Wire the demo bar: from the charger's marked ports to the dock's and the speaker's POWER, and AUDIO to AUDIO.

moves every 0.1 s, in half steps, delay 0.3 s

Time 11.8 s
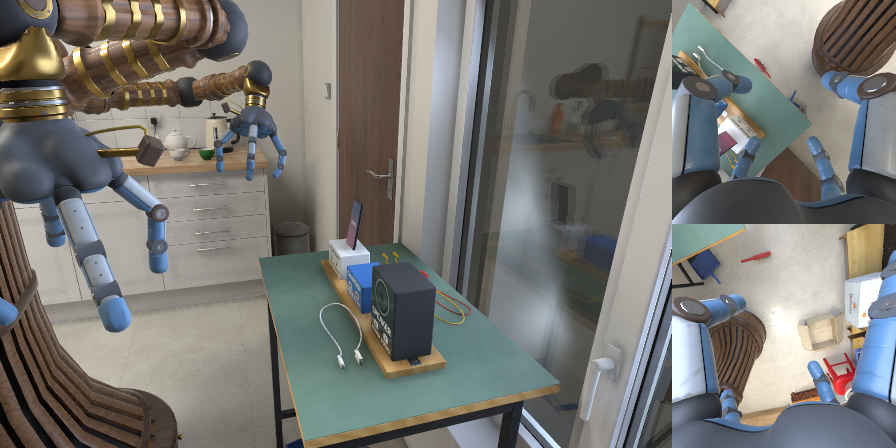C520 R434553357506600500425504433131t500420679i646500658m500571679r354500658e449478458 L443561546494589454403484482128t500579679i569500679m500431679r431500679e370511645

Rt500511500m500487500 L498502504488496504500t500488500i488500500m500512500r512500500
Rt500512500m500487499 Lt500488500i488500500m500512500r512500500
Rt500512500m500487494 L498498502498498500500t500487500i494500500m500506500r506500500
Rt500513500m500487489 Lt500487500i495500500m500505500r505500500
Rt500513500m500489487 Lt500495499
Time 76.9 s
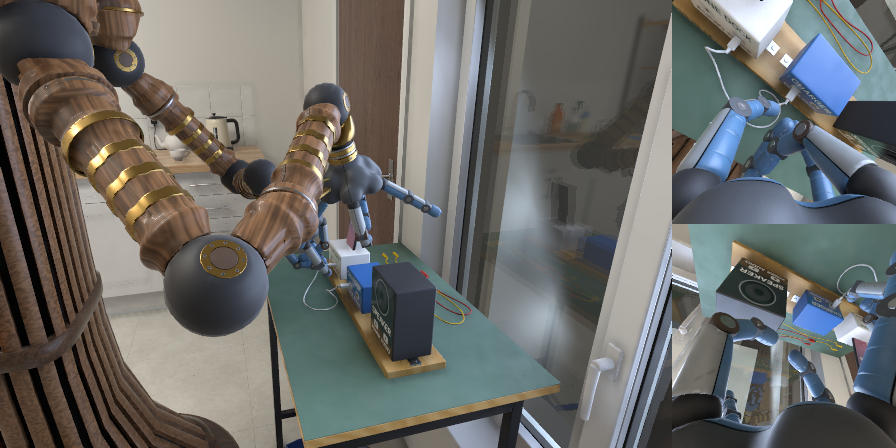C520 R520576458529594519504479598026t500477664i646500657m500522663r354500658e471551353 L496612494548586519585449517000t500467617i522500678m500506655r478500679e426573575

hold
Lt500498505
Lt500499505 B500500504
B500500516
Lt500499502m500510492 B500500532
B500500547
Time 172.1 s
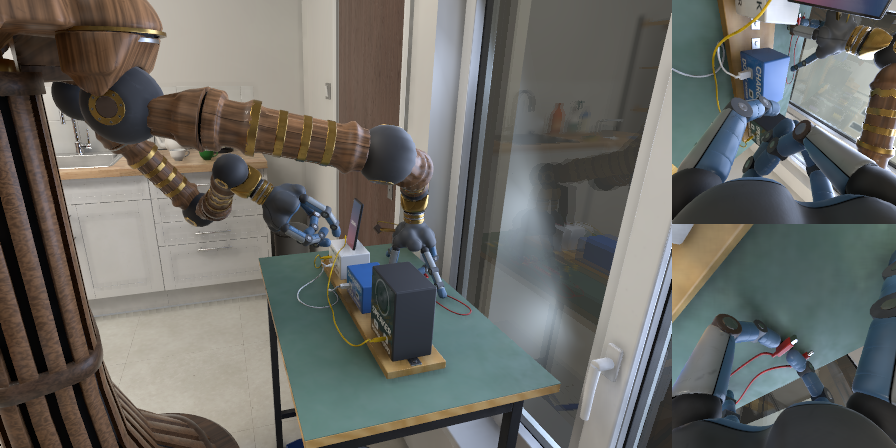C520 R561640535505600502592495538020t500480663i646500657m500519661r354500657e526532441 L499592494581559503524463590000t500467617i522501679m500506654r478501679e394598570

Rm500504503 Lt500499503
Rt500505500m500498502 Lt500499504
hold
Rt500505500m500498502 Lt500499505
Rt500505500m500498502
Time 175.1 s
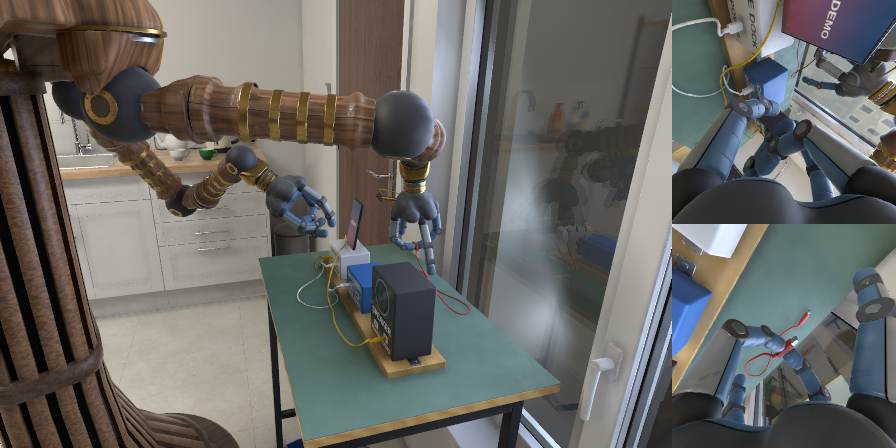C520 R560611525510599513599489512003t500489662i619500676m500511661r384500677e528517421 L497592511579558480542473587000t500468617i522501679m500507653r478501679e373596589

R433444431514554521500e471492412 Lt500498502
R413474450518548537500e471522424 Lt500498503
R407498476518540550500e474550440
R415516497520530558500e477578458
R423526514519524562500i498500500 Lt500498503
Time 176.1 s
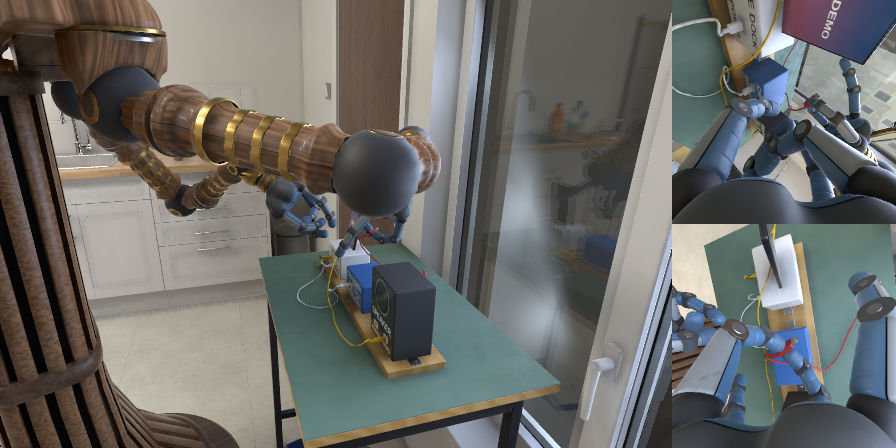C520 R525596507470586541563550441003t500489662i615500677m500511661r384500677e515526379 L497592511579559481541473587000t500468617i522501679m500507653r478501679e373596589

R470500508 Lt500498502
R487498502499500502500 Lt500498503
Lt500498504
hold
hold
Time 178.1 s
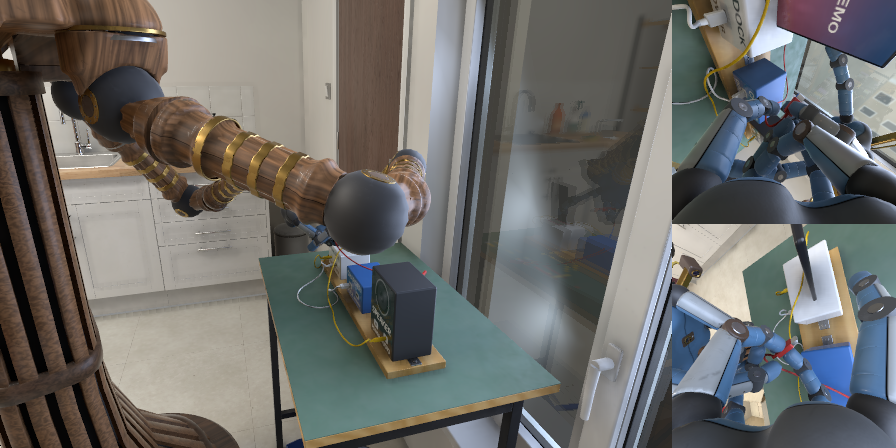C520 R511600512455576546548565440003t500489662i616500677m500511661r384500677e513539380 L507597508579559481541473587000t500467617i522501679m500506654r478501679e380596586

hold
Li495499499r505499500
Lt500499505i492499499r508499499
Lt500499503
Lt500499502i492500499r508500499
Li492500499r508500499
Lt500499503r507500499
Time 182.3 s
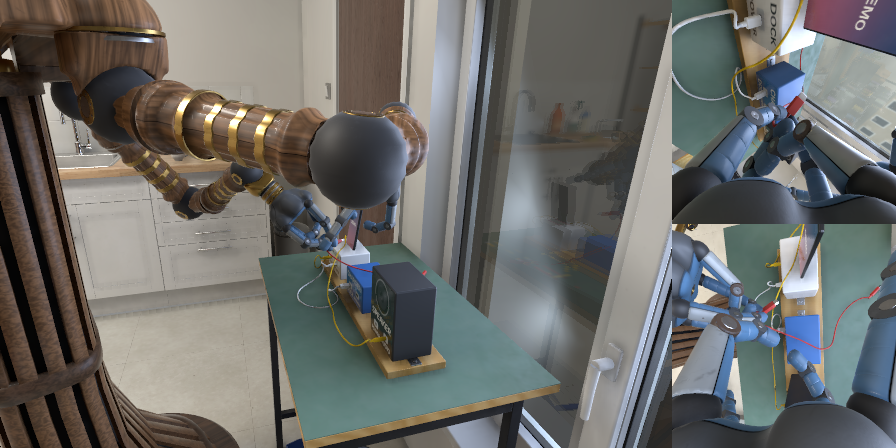C520 R519582495481591538581537453024t500478663i646500658m500521663r354500657e509518367 L498603504572568488542470585000t500467617i510502679m500506654r490502679e384596583

R507462456481456459500e486428485 L509544438547534531500
R508460452480452463500e481438486 L516544442540536527500
R509460450478448468500e477446480 L524542449530538518500
R511460449477446472500e472448477 L526536464518532510500
R511462449478446477500e465452471 L524528482507520504500
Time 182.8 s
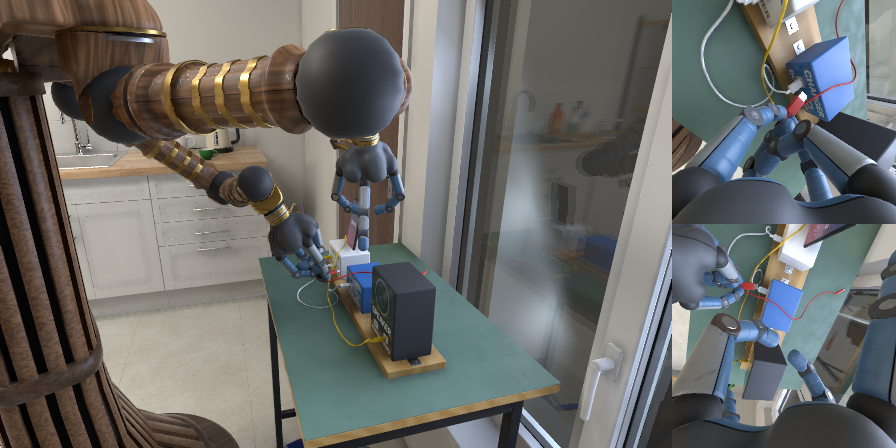C520 R523573483511596524599492489024t500478663i646500658m500521663r354500657e506499362 L495617488550586509572453551000t500467617i510502679m500506654r490502679e416580573

R512464447477444480500 L516516495502510501500
R511468443476442484500 L506506500
R512478439475442486500
R513492437475444486500e458484466
R511516445474444488500e468488476
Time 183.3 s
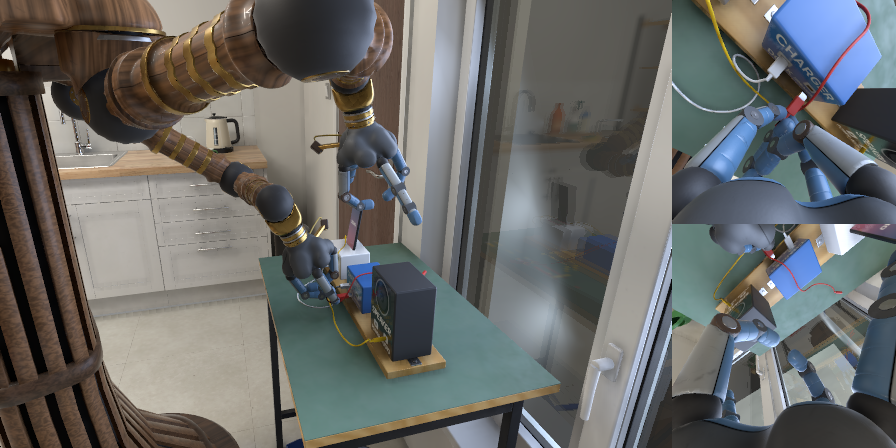C520 R528563468526595515585470543024t500478663i646500658m500521663r354500657e497485355 L502627480544589513586454524000t500467617i510502679m500506654r490502679e427573565

R506542460474442488500 L499498502
R501560477476442489500
R497566491478440491500
R496572499477440493500e518518510
R495580503478442495500e524520516
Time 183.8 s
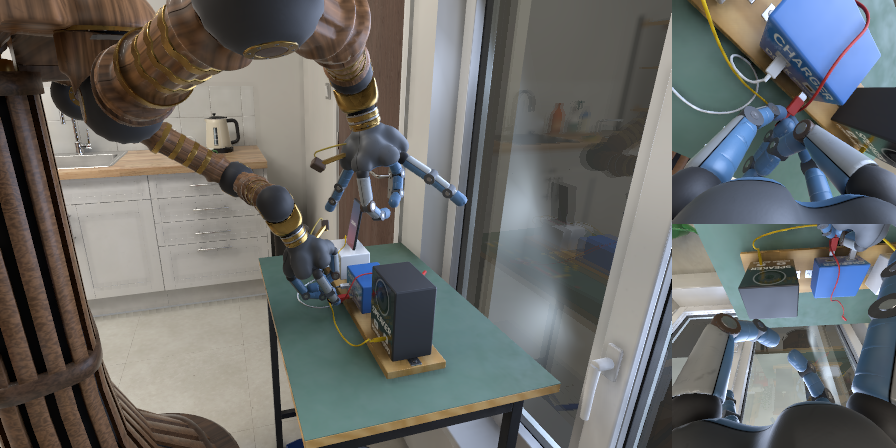C520 R532565453531595509544477587024t500478663i646500658m500521663r354500657e488481347 L502627480544589512585454524000t500467617i510502679m500506654r490502679e426573566

R493580502484456497500e523532513
R493576502490474497500
R495560503496488499500
R495540503
R496522501
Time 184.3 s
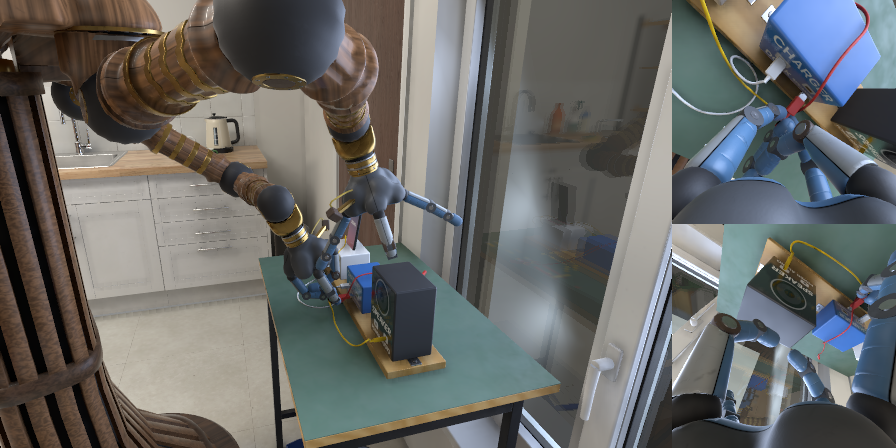C520 R532586452532594508492495600024t500478663i646500658m500521663r354500657e492488349 L502627480544589512585454524000t500467617i510502679m500506654r490502679e426573566

R496514501
R498510501
R496512501
hold
Rt500498503m500501501
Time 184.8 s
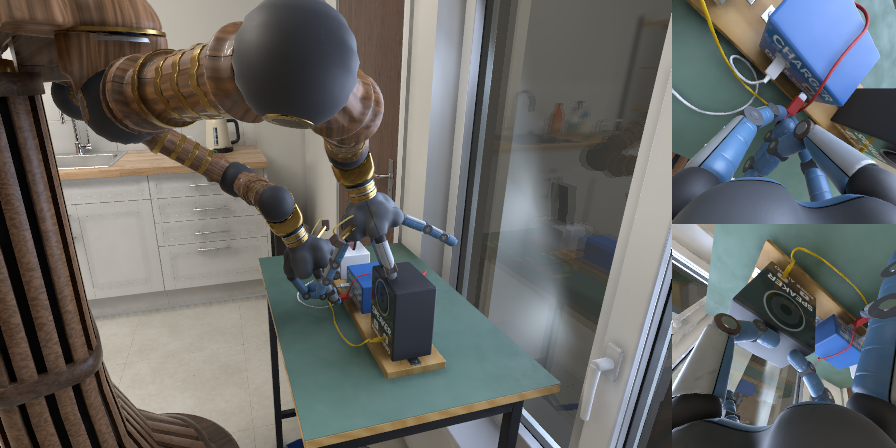C520 R532596452532594508487497599023t500479662i646500658m500521663r354500657e495496350 L502627480544589512585454524000t500467617i510502679m500506654r490502679e426573566

hold
Rt500497504m501502502
R497510503
Rt500497505
L502498501498500499500
Rt500496505m501503503 L506498502498500501500
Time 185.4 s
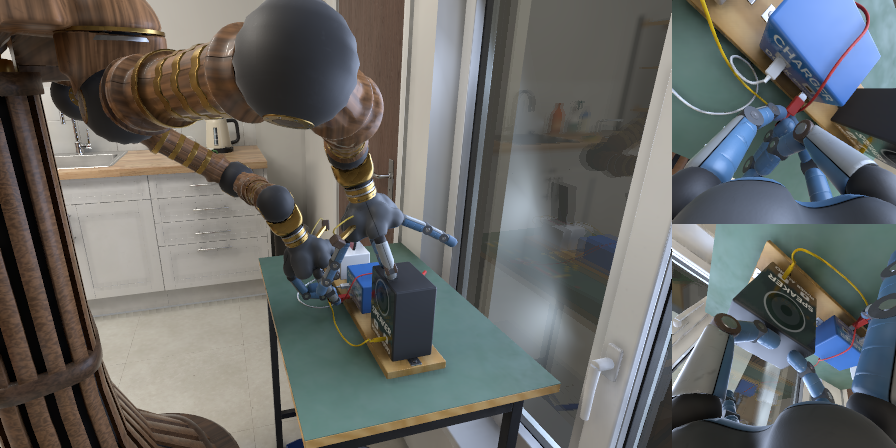C520 R532596452532594507487497599022t500480661i646500658m500521662r354500657e495496350 L502627480544589512585454524000t500467617i510502679m500506654r490502679e426573566

Rt500496506 L505500504497502503500
Rt500495506m501503503 L505500504495502503500
L505498504
L505498504
Rt500494506m501504503 L506498502
Rt500494507 L506498502
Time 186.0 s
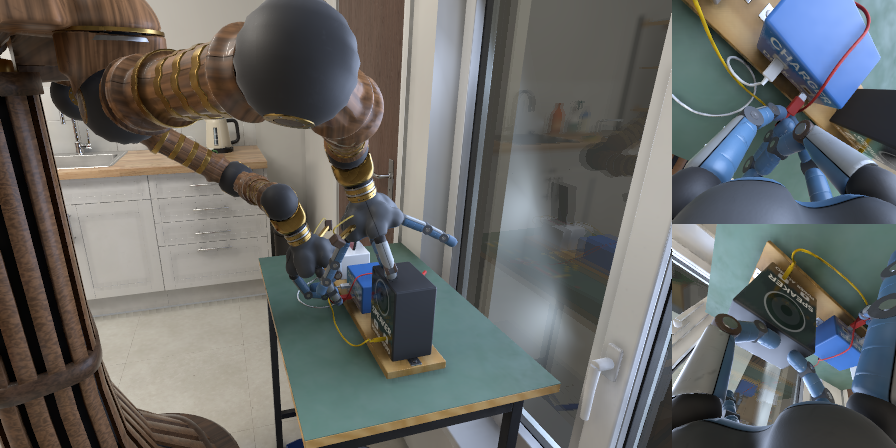C520 R532596452532594507487498599021t500480661i646500658m500521662r354500657e495496350 L503627480543590509586456525000t500467617i510502679m500506654r490502679e426573566

L505498504
Rt500493507m502504504 L505498504506500502500
Rm502504504 L504498501511500503500
Rt500493507 L502498499506500502500
Rt500493507m502505503 L503498503492500498500
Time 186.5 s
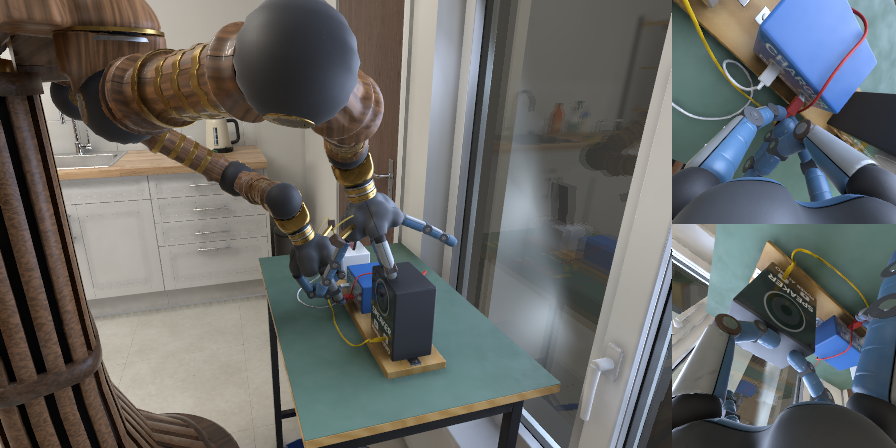C520 R532596452532594507487498599022t500480662i646500658m500521662r354500657e495496350 L505627481543590509586456525000t500467617i510501679m500506654r490501679e426572566

Rt500492507 L502498507485500495500
L502500507483500495500
L503500503492500498500
Rt500492507 L504498501506500500500
L504498499510500501500
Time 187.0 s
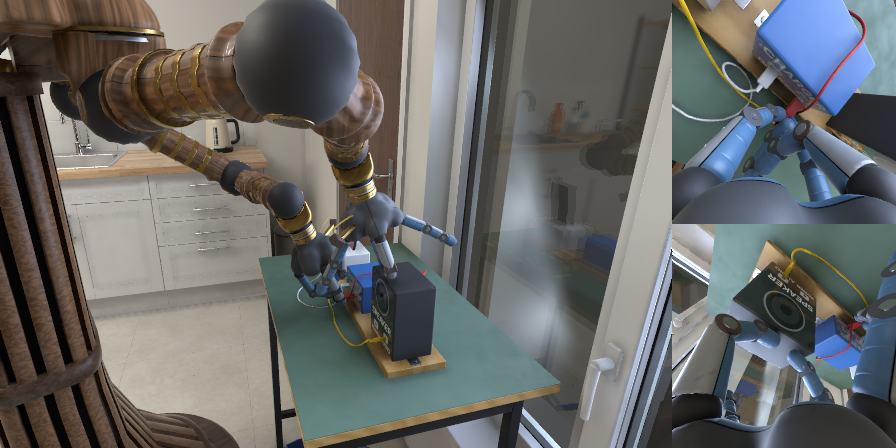C520 R532596452532594507487497599022t500479662i646500658m500521663r354500657e495496350 L506627481543590508586457525000t500467617i510500679m500506654r490500679e426572567

hold
Rt500492508
hold
R498514501
Rm501504503
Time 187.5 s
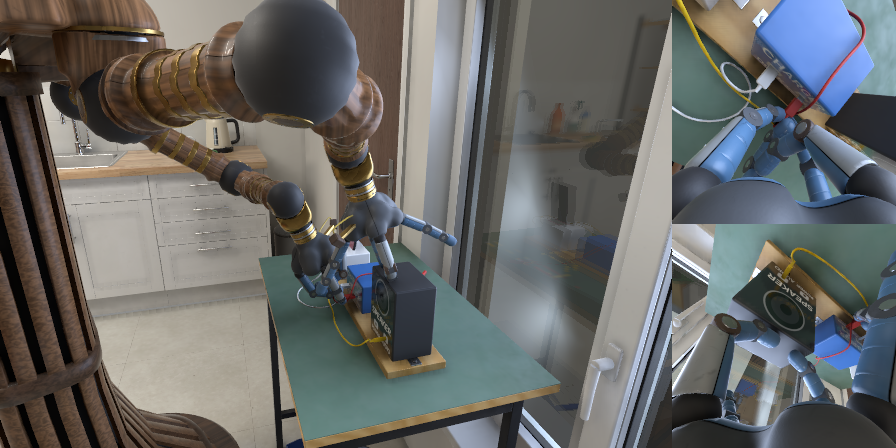C520 R532596452532594507487497599024t500479662i646500658m500522663r354500657e495496350 L506627481543590508587457525000t500467617i510499679m500506654r490499679e427572567

Rt500491508 L507498504
L511498505
L513498506
L513498506
L513498506
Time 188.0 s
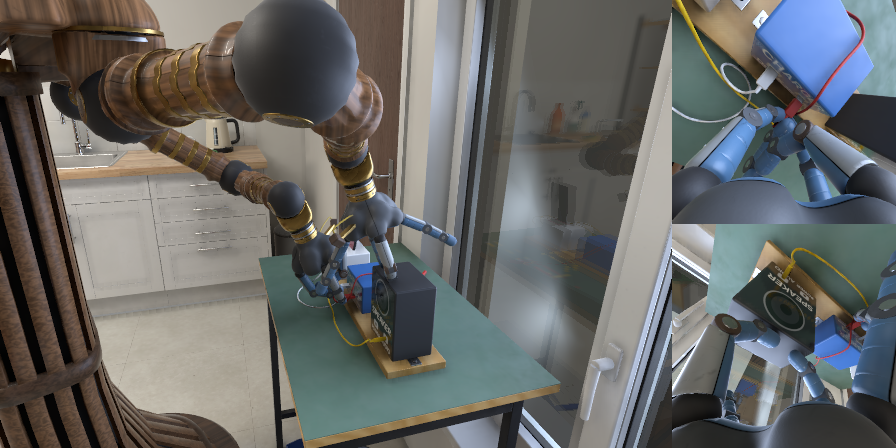C520 R532596452532594507487497599024t500479662i646500658m500522663r354500657e495496350 L507626481543590508587457525000t500467617i510498679m500506654r490498679e427572567

L515498507
L515498507t500499505i497507497r504507497
Rt500490508 L515498507i498512497r504511496
Lt500499503i498512497r505512496
Lt500499502i494512495r508512494
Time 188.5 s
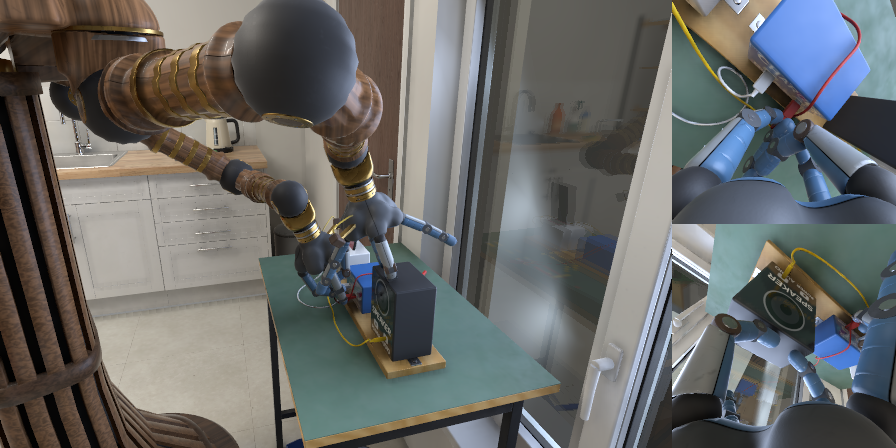C520 R532596452532594507487497599024t500479662i646500658m500522663r354500657e495496350 L508626482542590508587457525000t500467617i510495679m500506654r490495679e427571566

Li491512495r510512494
Lt500499503i488512494r512512493
L505498504
L501500502
L498502501
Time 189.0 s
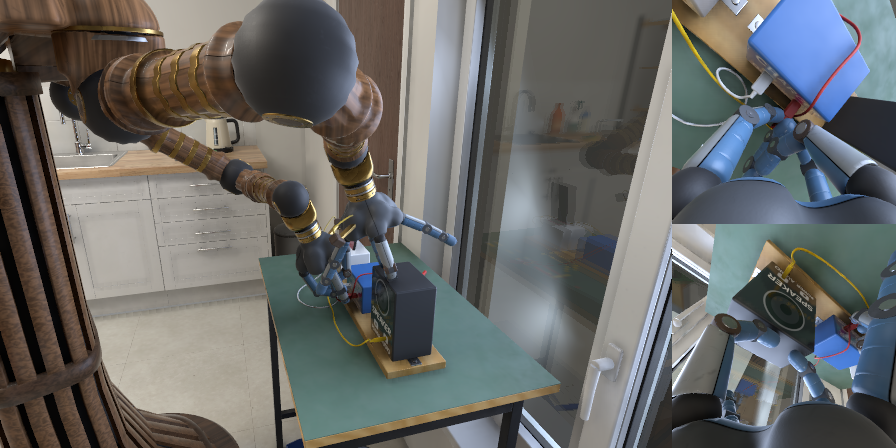C520 R532596452532594507487497599024t500479662i646500658m500522663r354500657e495496350 L509626482542590508587457525000t500467617i510498678m500507654r490498677e427571566

Rm501503503 L496502501
L498502501
hold
Rt500490507 L502498501
hold
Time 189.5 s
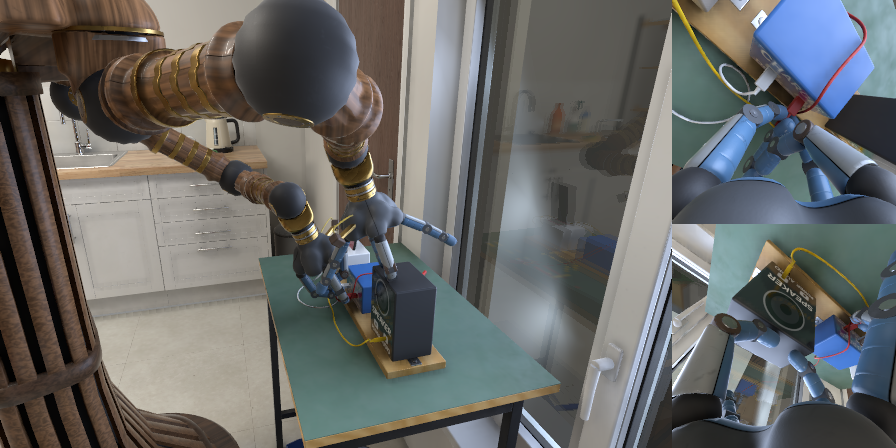C520 R532596452532594507487497599024t500478662i646500658m500522663r354500657e495496350 L507627481543590508587457525000t500468617i510504678m500507654r490505678e427572566

Li504499500r497498500
Rt500491507 Lt500498504i508500501r492500501
Lt500498505
Rm500504503 Li508503501r492503501
Rt500492507 Li508503500r492502500
Li508498500r492498500
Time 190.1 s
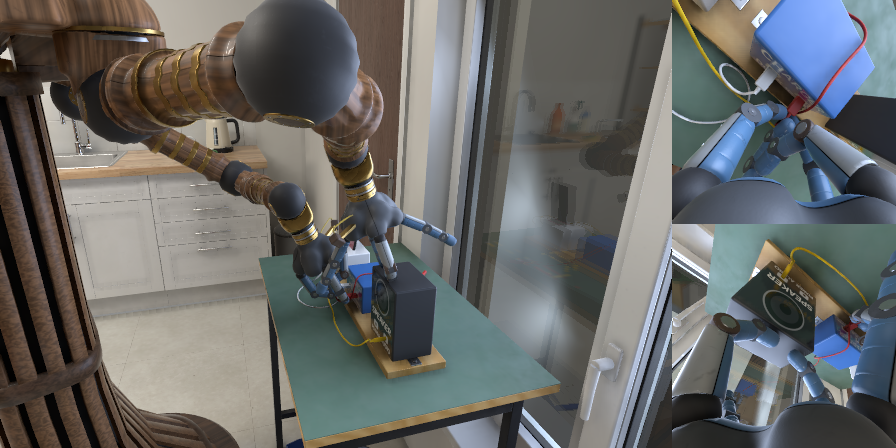C520 R532596452532594507487497599024t500478662i646500658m500521663r354500657e495496350 L507627481543590509586456525000t500467617i512504678m500507654r488504678e427572566

Lt500499503i504496500r496496500
Rm500505503 Lt500499502i501495500r499495500
Li499497500r501497500
Lt500499503i499498500
Rt500493507 Lt500499504
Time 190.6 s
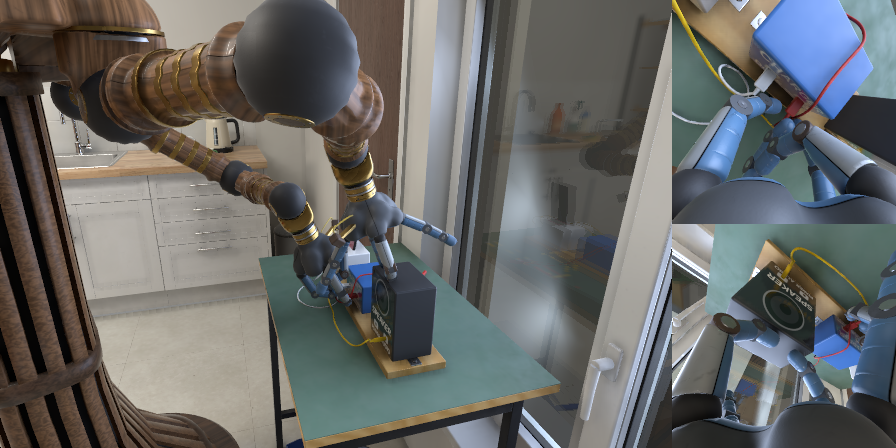C520 R532596452532594507487497599024t500478662i646500658m500521663r354500657e495496350 L507627481543590509586456525000t500467617i524504679m500506654r477504678e427572566

Lt500499505r501499501
hold
Rt500492507 Lt500499505
R498504499 L494492500
R500490500 L487482500t500499502
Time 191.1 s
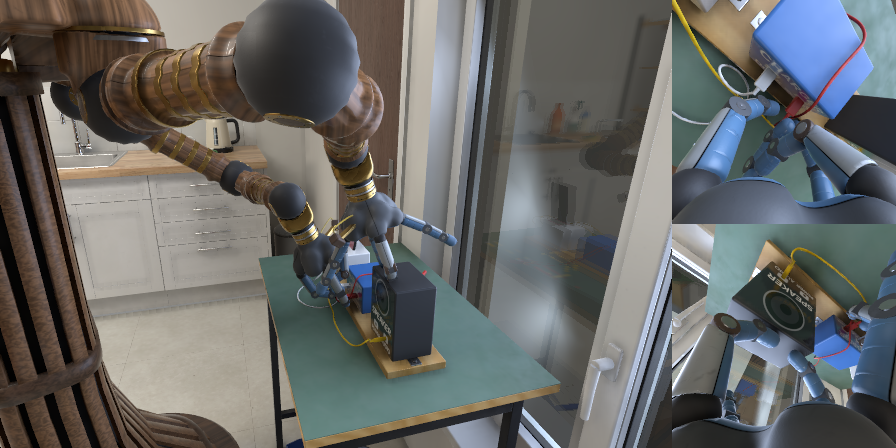C520 R532596452532594507487497599024t500478662i646500658m500522663r354500657e495496350 L507627481543590509586456525000t500467617i523501679m500506654r477500679e427572566

R510464501502502499500m500504503e492474498 L472466504500498500500
R524434503502504499500m500499500e491454501 L453452509498494499500
R551428511506518500500t500504497m500497498e503462511 L455448518489478488500t500499503
R581444523513536504500t500506495e520490523 L468452528478460477500t500499504
R596470535519550506500t500506495m500498498 L485454535471454470500t500498505
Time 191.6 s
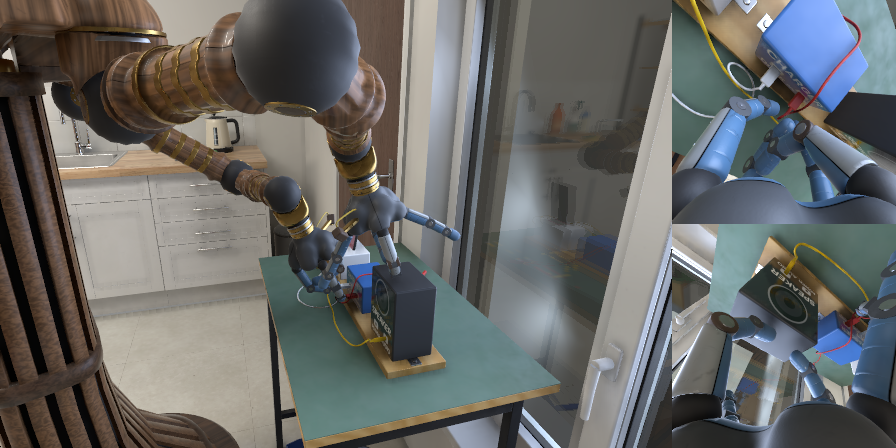C520 R534591452532594507488497599036t500471669i646500658m500526666r354500657e494493350 L503622482543590509586456526000t500467617i523501679m500506654r478500679e426572568

R593496545521558506500 L496454534468452467500
R582516552522560505500m500499499 L499454531465454464500
R570526559522562503500e553558554 L497452530463456464500
R559532568524562503500e550558557 L497452530461460463500t500499503
R551536574524562505500e549564565 L496452528460462465500t500499502
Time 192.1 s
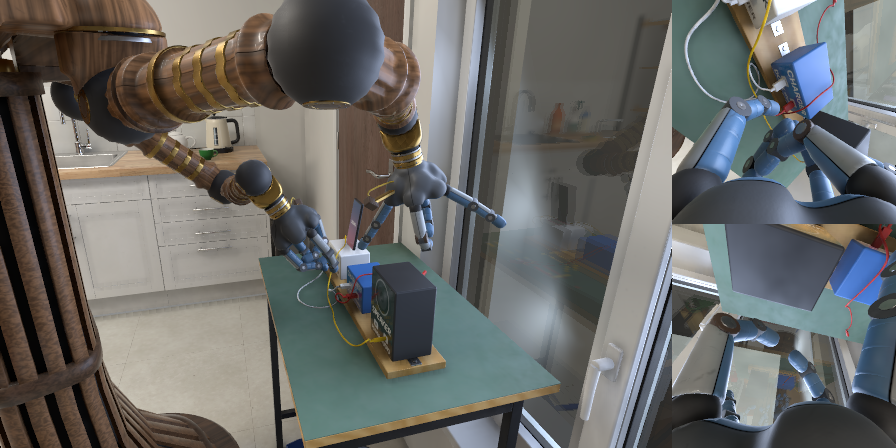C520 R556582461530595508529483594026t500477663i646500658m500523663r354500657e501492357 L499608489560579507558450565000t500467617i523501679m500506654r478500679e414581574

R541542579524560505500e544570568 L494454525466470469500e461530492
R531544583524560505500e539568570 L495456524477482474500t500499503e452532498
R522546586523562507500e535568571 L495468517486492483500t500499504
R513544588522562509500e531568576 L495482509494496492500t500499505
R504546589521560513500e526568579 L495492503
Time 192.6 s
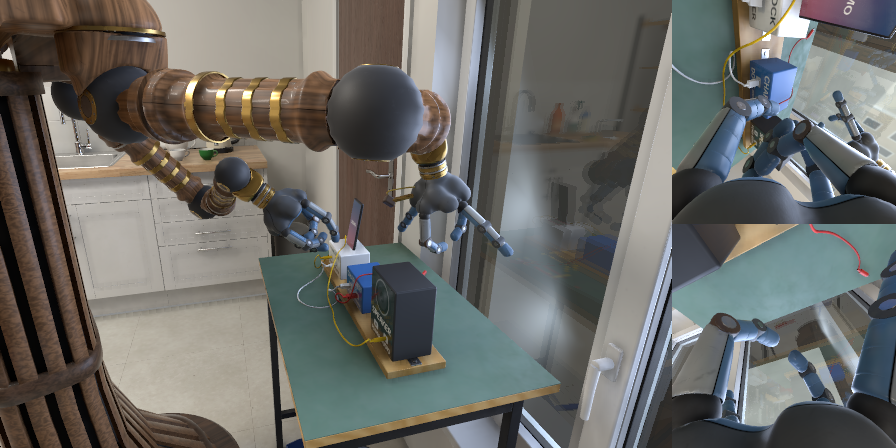C520 R571592481529595511576470557026t500477663i646500658m500522663r354500657e514508374 L499595497579560507519465592000t500467617i523501679m500506654r478500679e397594575

R500544590521560513500e520564577 L498498501t500499505
R493542592521560513500e517560581
R485542592519560514500e513558581 Lt500499502
R481544590515562513500e509556586 L496498501
R476542591513562512500e504552589
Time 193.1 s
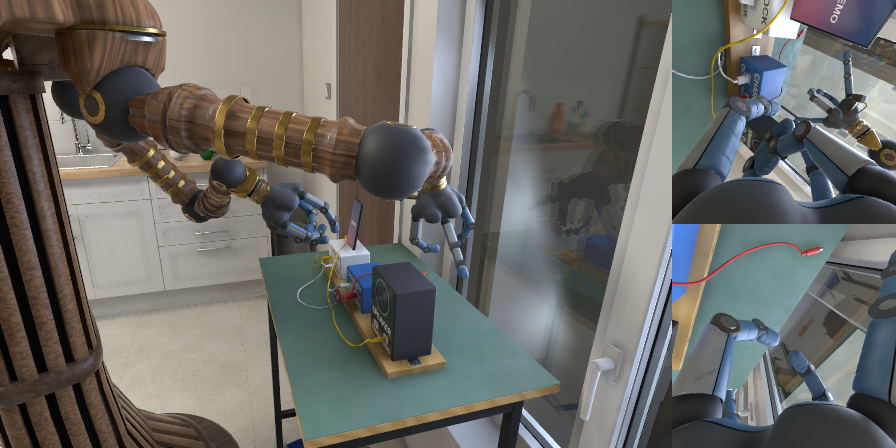C520 R574605505524596514597476498026t500477663i646500658m500522663r354500657e522525395 L499592499582556506515468594000t500467617i523501679m500506654r478500679e392597575

R473544588512552510500e500548584 Lt500499503
R474544580509536505500e498540577 Lt500499504
R478540560506520502500
R487528536502508499500 Lt500498505
R493514515
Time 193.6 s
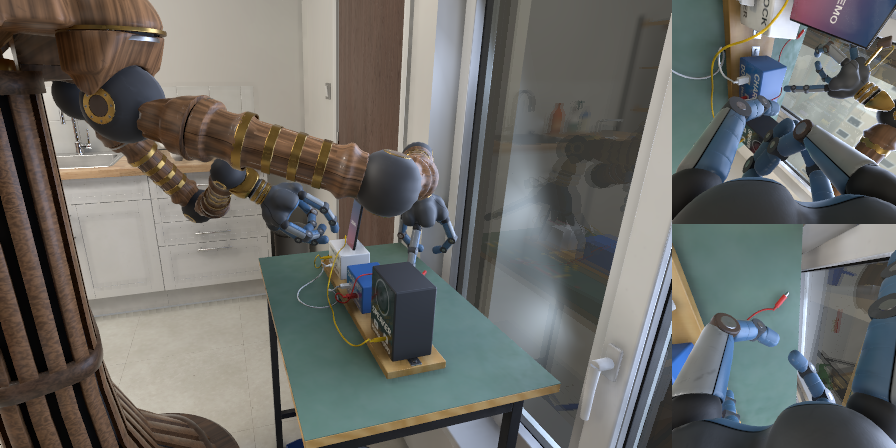C520 R569618529519597514584491446025t500477663i646500658m500522663r354500657e524539418 L498592499582556506514468594000t500467617i523501679m500506654r478500679e392597575

hold
Lt500499503
R498498499 Lt500500502
hold
R499504502497500503500 Lt500499503
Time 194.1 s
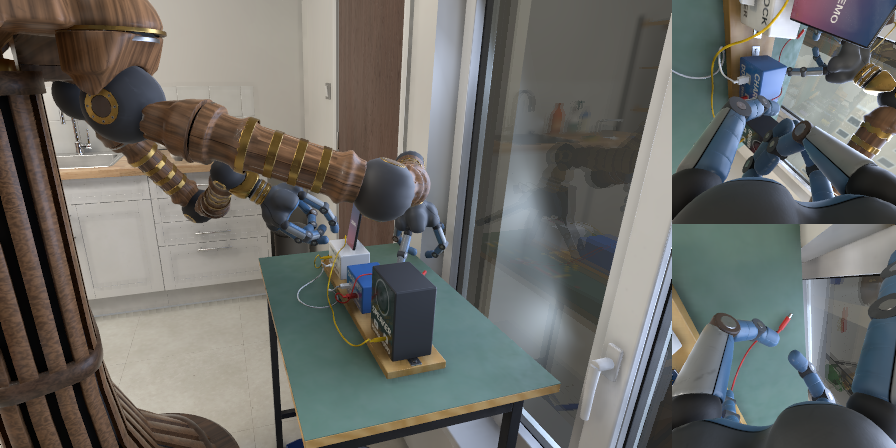C520 R567623535520597514580492441025t500477663i646500658m500522663r354500657e523544426 L498592499582556506515468594000t500467617i523501679m500505654r478500679e392597575

R503510505493498508500 Lt500498504
R506520508492498512500 Lt500498505
R507530511492498514500
R507536511490496514500
R508536509490496514500e495500563
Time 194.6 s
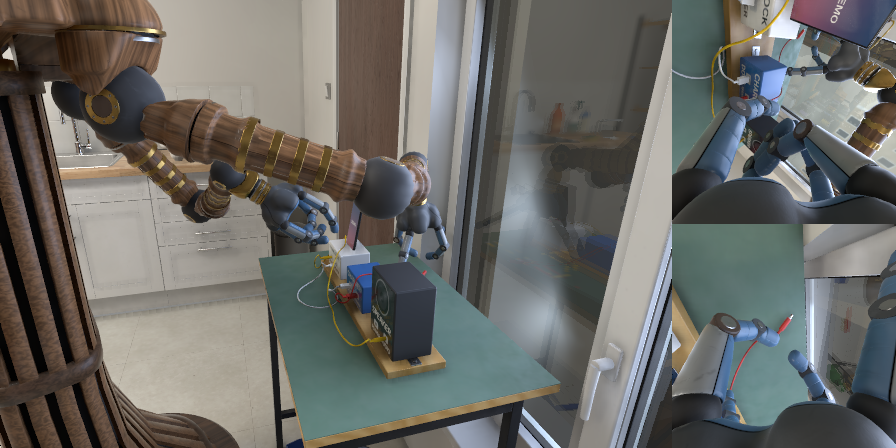C520 R567625536516598511581494442025t500477663i646500658m500522663r354500657e523544429 L498592499582556506515468594000t500467617i523501679m500506654r478500679e392597575

R508534509490498512500 Lt500499502
R508530507491498510500
R503528505494498506500
R499524502 Lt500499503
R498518499500500500500 Lt500499504
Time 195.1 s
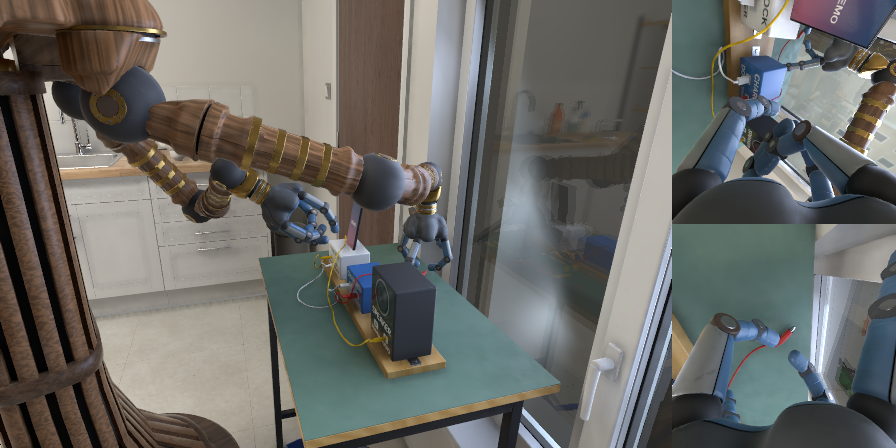C520 R570635538502600502583499444025t500477663i646500658m500522663r354500657e522545444 L498592499582556506514468594000t500467617i523501679m500506654r478500679e392597575

R498512499 Lt500499505
R496506501
Lt500499505
hold
Lt500499502
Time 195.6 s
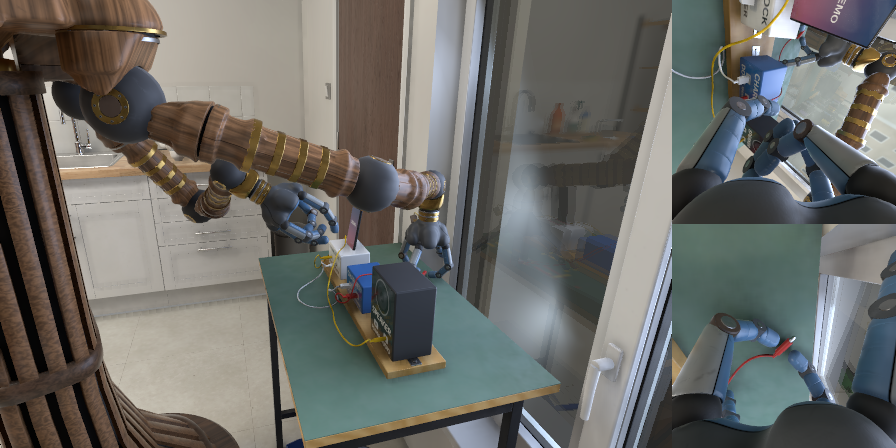C520 R570641539500600500583500445025t500478663i646500658m500522662r354500657e520547450 L498591499582556506515468594000t500467617i523501679m500506654r478500679e392597575

Rt500500501
Rt500504501m500496501
R498502499 Lt500499503
Rt500505500m500496500 Lt500498504
Rt500505500m500495500 Lt500498505
Rt500505500
Rt500504501m500496501
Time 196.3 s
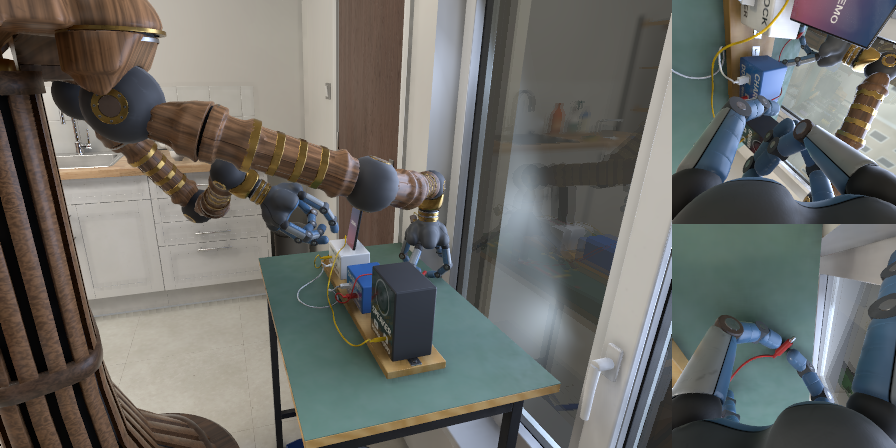C520 R570641539500600500583500445017t500482663i646500658m500519663r354500657e520547450 L498592499582556506515468594000t500467617i523501679m500507654r478500679e392597575

Rt500504501m500496501
Rt500499501m500499501 Lt500499503
Rt500501499i499500501m500498498r502500502 Lt500499502
Rt500502497i495500504m500496496r507500506
Ri492500507m500497497r508500506 Lt500499503
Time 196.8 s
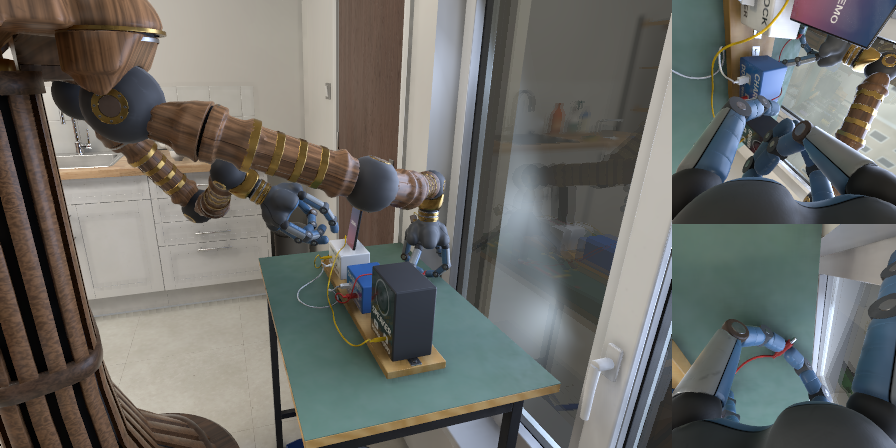C520 R570641539500600500583500445005t500489663i646500658m500513663r354500657e520547450 L498592499582556506515468594000t500467617i523501679m500506654r478500679e392597575

Rt500503499i492500506m500496498r508500506 Lt500499504
R496500499i492500506r508500506 Lt500499505
Ri493500505r508500506
Ri492500505r508500506 Lt500499505
Ri493500505r508500505
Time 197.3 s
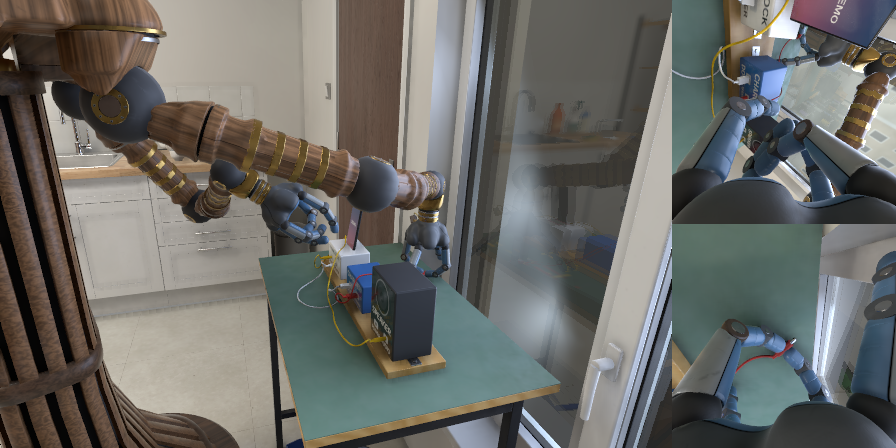C520 R570641539500600500583500445004t500489662i637500665m500513662r361500663e520547450 L498592499582556506515468594000t500467617i523501679m500506654r478500679e392597575

Ri494500504r508500505 Lt500499502
Rt500502498i495500503m500496497r508500505 Lt500500499
R498498501t500504497i498500501m500493495r508500505 L505496497
R498494501t500505496i497500501m500491494r508500505 L513490491t500499500
R498488499i496500502r508500505 L515484492500504500500t500498501
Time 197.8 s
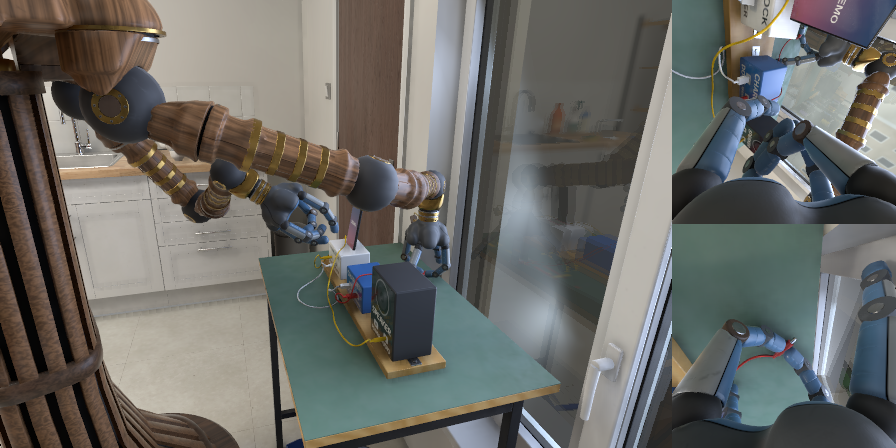C520 R570641538499600499583500445004t500489662i627500672m500513662r365500665e520547451 L498592499582556506515468594000t500467617i523501679m500506654r478500679e392597575

R497484497t500506496i495500502r508500505 L512482495499510504500t500498502
R497478495i494500503r508500505 L509482499497510503500t500498503
R496472493i495500502r508500504 L505484497t500498504
R496460484502500501500i496500502r508500504e510482480 L501490498t500498503
R495444475504500501500r507500504e513478464 Lt500499500
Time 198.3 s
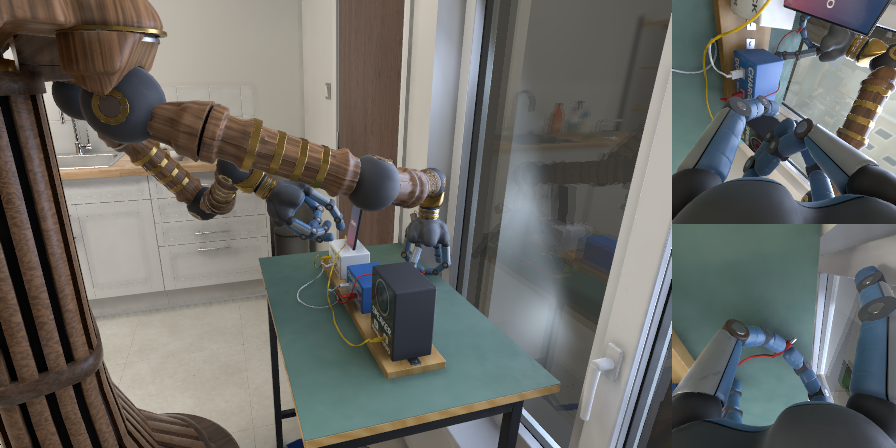C520 R570639538500600500583500445003t500490662i621500675m500512662r373500671e520547449 L502589497582558502519469593000t500468616i523501679m500508653r478500679e396595575

R493426460511500505500e514480433
R489414448520502510500e512484407
R486406437523504507500
R481404433520504502500 Lt500498501
R468412432517506499500 L498498501t500498502
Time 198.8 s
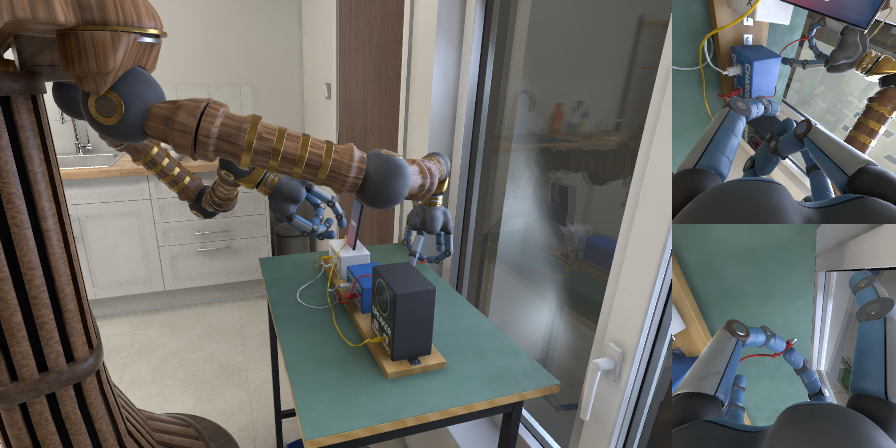C520 R569624531498600506583505445003t500490662i616500677m500512662r383500676e523542437 L503587497582558501520470593000t500468616i523501679m500508653r478500679e398594575

R453420434513508498500e483492397 Lt500498503
R432442442512508508500e479502412 Lt500498504
R411470456513504521500e471526431
R397500473514498536500e468552455
R393516486516494549500e466568475 Lt500499500
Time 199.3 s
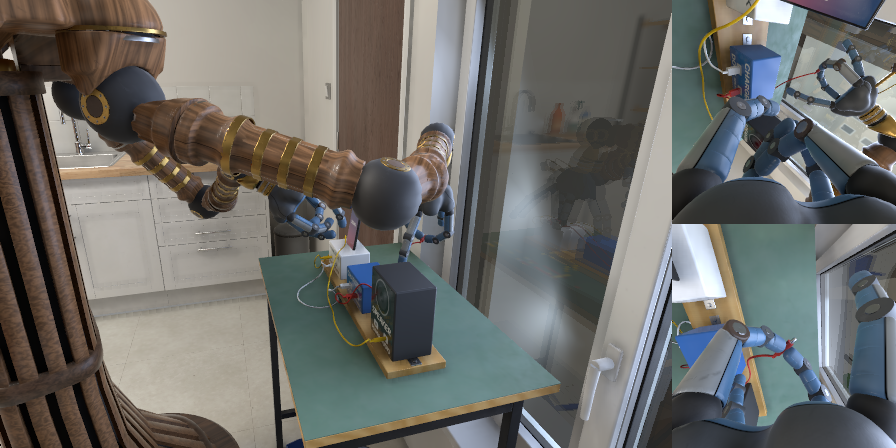C520 R561601514499597523580514442003t500490662i616500677m500512662r383500677e521540405 L503587497582558501520470593000t500468616i523501679m500508653r478500679e397593575

R392512490517490555500e466570488
R392498484515488553500e467560490
R403484477512490541500e470544482
R418472473508492530500 Lt500499501
R443472474503494518500 Lt500498502
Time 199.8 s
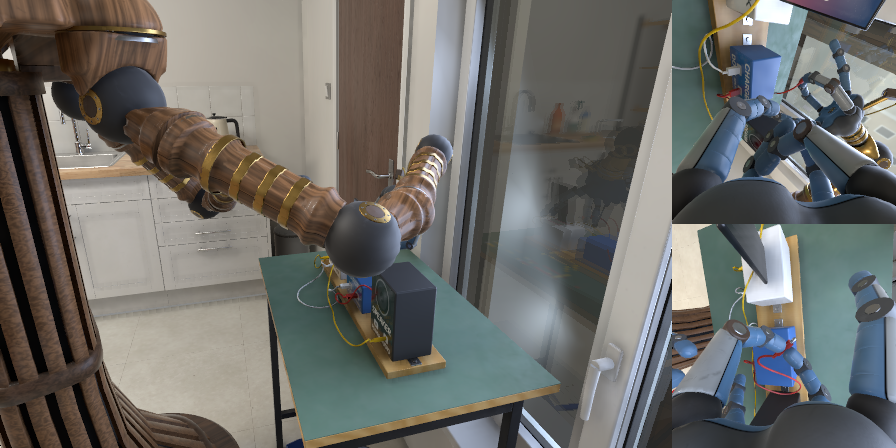C520 R533601508464586535570550449003t500490662i616500677m500512662r384500677e513553391 L503587497582558501520470593000t500468616i523501679m500507653r478500679e397594575

R465478483 Lt500498503
R481488492500498506500
hold
Lt500498504
Lt500499500
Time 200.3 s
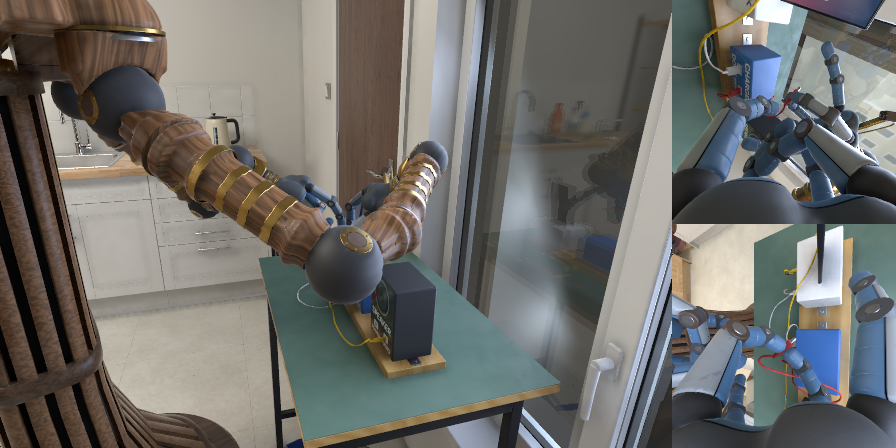C520 R516595501447577537562564455003t500490662i616500677m500512662r384500677e506560385 L503587497582558501520470593000t500468616i523501679m500508653r478500679e397593575

Lt500499502
L501500498
L507504498502500499500t500498503
L515510498503498497500t500498504
L520514498503498497500t500498505
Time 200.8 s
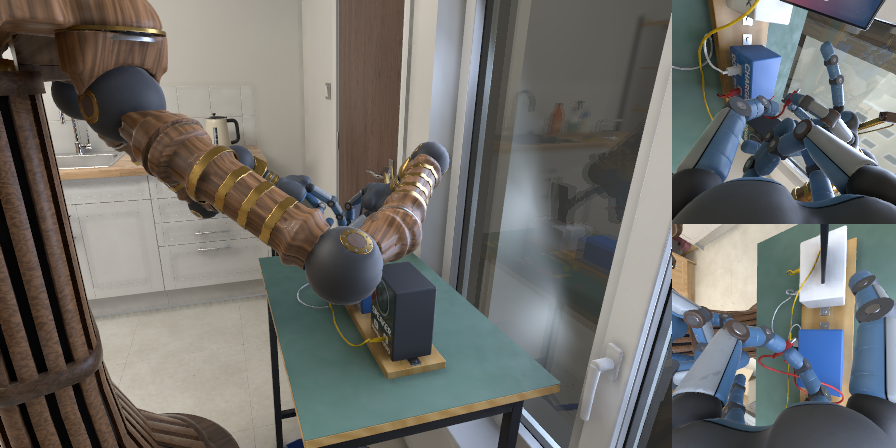C520 R516595501446576537561566455003t500490662i616500677m500512662r384500677e506560385 L503587497582558501520470593000t500468617i523501679m500507653r478500679e397593575

L520514496
L520512498503498497500
L519512500
L517512499t500499502
L512508502
